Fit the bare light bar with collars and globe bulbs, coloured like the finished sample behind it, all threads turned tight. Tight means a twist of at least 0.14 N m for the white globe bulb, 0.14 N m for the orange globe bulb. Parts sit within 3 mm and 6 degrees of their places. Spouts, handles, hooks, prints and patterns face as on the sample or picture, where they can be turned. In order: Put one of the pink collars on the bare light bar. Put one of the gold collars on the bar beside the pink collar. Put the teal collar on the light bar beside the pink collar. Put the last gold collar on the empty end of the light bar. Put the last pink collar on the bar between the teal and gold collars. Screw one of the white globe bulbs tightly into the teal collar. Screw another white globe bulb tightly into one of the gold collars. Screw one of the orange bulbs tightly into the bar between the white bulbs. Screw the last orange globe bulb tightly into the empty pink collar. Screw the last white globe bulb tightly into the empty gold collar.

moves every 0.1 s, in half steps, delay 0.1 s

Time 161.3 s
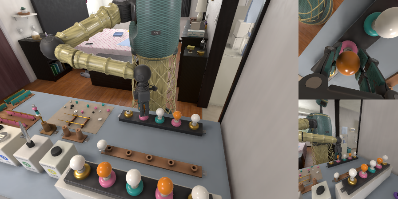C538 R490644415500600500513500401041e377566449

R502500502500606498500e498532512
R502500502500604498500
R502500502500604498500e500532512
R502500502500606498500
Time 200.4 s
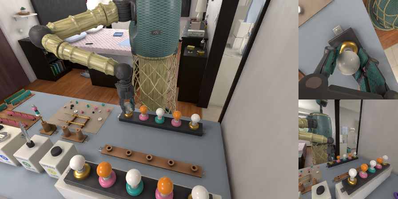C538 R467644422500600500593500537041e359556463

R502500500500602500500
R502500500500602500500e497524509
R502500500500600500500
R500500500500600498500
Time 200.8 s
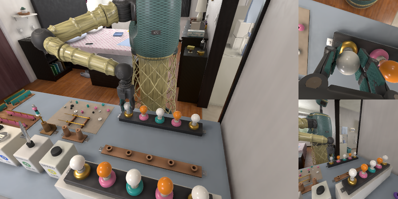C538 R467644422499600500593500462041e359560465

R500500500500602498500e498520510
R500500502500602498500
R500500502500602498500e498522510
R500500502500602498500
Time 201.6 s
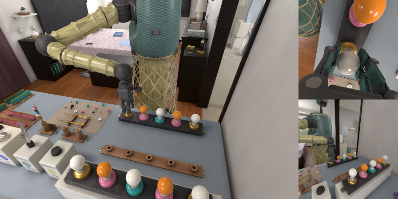C538 R467644421499600500467500406041e358569468

R500500502500600498500e500524512
R500500502500600500500
R501500504500602500500e498524512
R501500504500602498500
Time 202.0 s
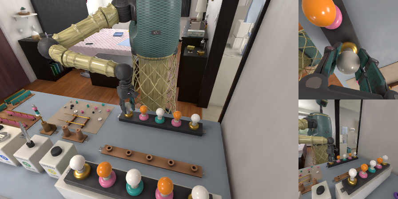C538 R467644421499600500411499455041e359573470

R501500504500600498500e500522512
R501502504500600498500
R503502504500598498500e502524512
R503500504500582498500
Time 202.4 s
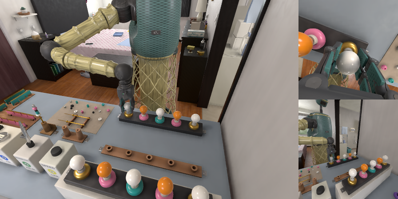C538 R467644421499600500404499528041e359578472

R503500504500562498500
R503500504500534498500
hold
hold
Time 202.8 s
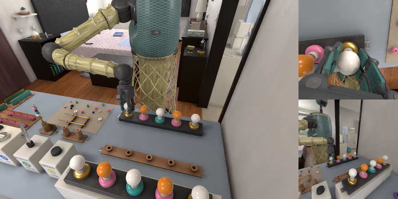C538 R467644421499600500422499562041e359581473

R502500500500500500500
hold
hold
hold
R502500500500500500500
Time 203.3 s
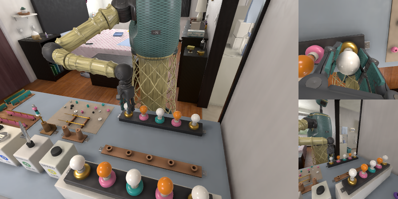C538 R467644421499600500422499563041e360581473

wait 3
R502500500500498500513
R502500502500492500500
R503500504500484498500
R500500502500462498500
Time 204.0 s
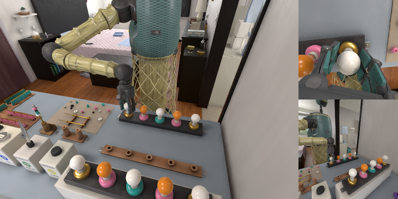C538 R467644421499600500421499561054e360580473

R500500500498440500500e497488496
R502498500498420500500
R502500502500406500500e499480492
R500498500500400500500
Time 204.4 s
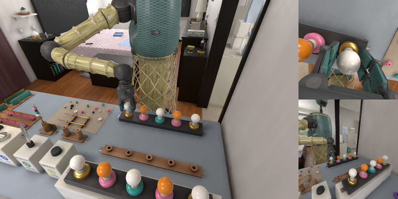C538 R467644422500600499401500514054e359576471

R500500500500398500500e499480492
R500500500500398502500
R502500500500398500500e502482490
R502498500500400500500
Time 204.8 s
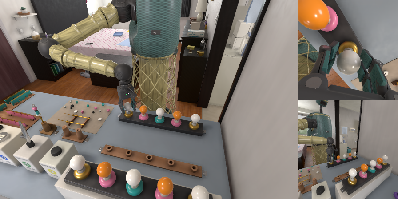C538 R467645422500600500414499450054e358573470

R500498502500400500500e501480492
R500498502500400500500
R500500500500398500500e501480492
R502500500498398500500
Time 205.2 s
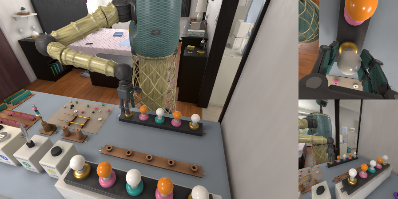C538 R467644422500600500472500404054e358568468

R502500500500400500500e503484491
R500498500500400502500
R500500500500400502500e501482492
R502498500500398500500
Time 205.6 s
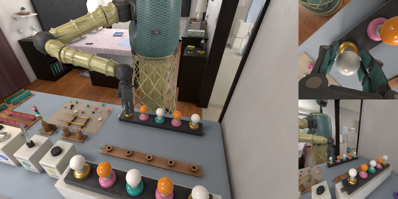C538 R467644422500600500546500411054e358564466

R502498502500398500500e501484494
R500500500500400500500
R500500500500400500500e501484494
R500498500500400500500
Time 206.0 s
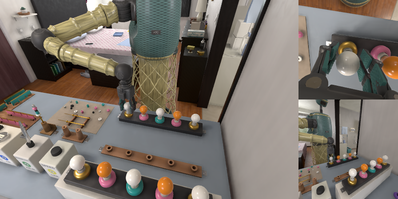C538 R467644422500600500595500468054e359560465

R502498500498398500500e503484493
R500500502498398500500
R500500502500402502500e503480491
R500500500500418502500
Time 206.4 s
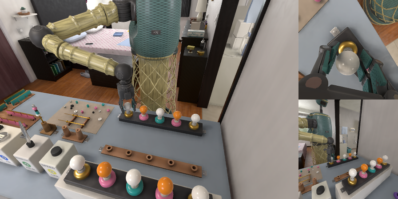C538 R467644422500600499591500542054e359556463

R502498500500440500500e503492495
R500498500500468500500
R500500500500488500500
hold
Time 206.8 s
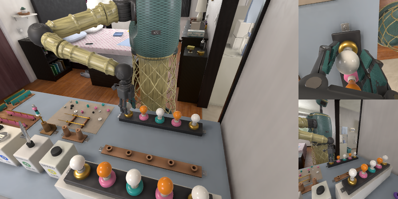C538 R467644422500600500563500578054e359553462

hold
R502500500500508500483
R500498502500516500500
R500498502500538500500
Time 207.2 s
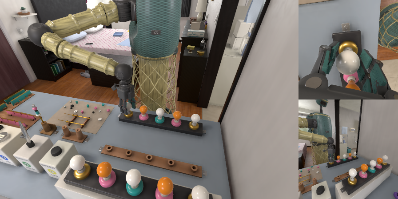C538 R467644421500600500565500576048e359553462

R502500502500560500500e499514504
R502500502500580500500
R502500502500594500495e499520506
R502500502500602500500
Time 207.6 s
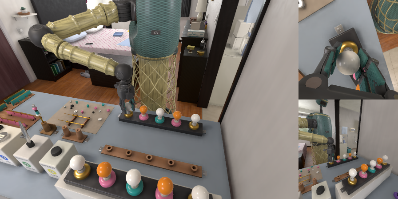C538 R467644421499600499593501537041e359556463

R502500502500604498500e496522511
R502500502500602498500
R502500502500602498500e498524510
R502500502500602498500
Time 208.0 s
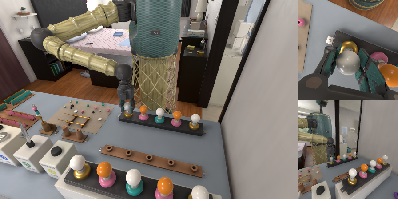C538 R467644421499600500593501463041e359561465

R502500502500602498500e496520511
R502500502500600498500
R502500502500602498500e498522510
R502500502500602498500
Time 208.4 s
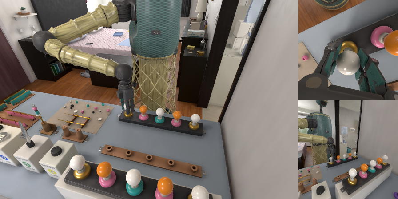C538 R467645421499600500541500409041e359565466

R502500502500602498500e498524512
R502500502500600498500
R502500502500602498500e496522513
R502500502500602498500
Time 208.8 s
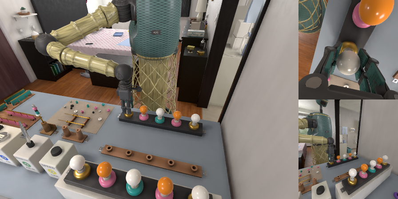C538 R467645421499600500476500403041e359568468

R502500502500602498500e500526512
R502500502500600500500
R502500502500602498500e500524512
R502500502500602498500
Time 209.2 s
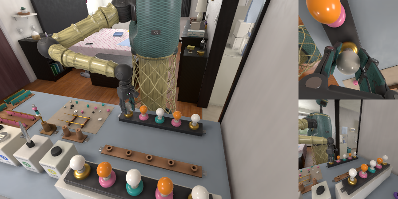C538 R467645421499600500411500454041e359574470

R502500502500600500500e502524510
R502500502500600498500
R502500502500598498500e502524512
R502500502500582498500
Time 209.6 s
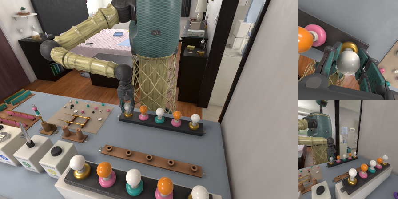C538 R467645421499600500404499528041e359579472

R502500502500562498500
R502500502500534498500
hold
hold
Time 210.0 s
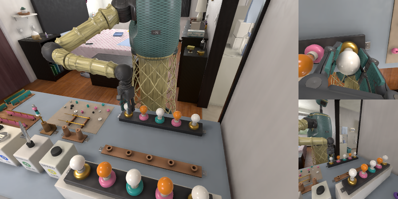C538 R467645421499600500422500562041e359580473

R502500502500494500513
R502500502500484500500
R502500502500462498500e496496503
R500498500498438498500
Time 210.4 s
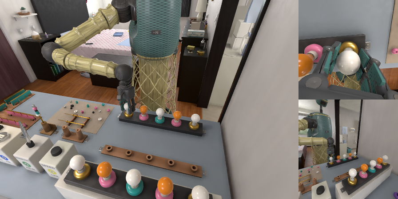C538 R467645422499600500419499558054e359580472

R500500500498418500500e497484494
R500500500500406502500
R502500500500400500500e500480490
R502498500500398500500
